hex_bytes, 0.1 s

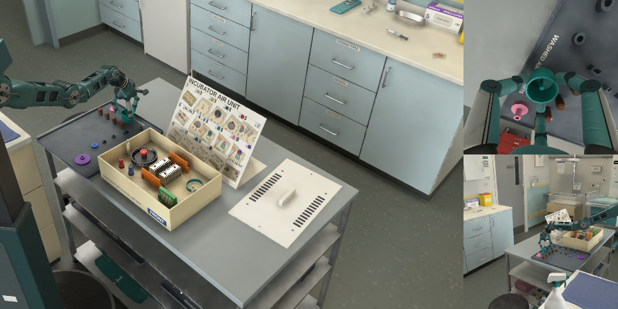R -410 1266 1765, 0 100 0, -62 0 -78, 53, tips 0 -32 153, 31 18 153, -32 18 153. Base. Camera 1308, 3 65 76, 100 -4 0

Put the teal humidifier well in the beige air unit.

8007FE7B8800800800C078008537E379E7C57DC8627C67E2800800800
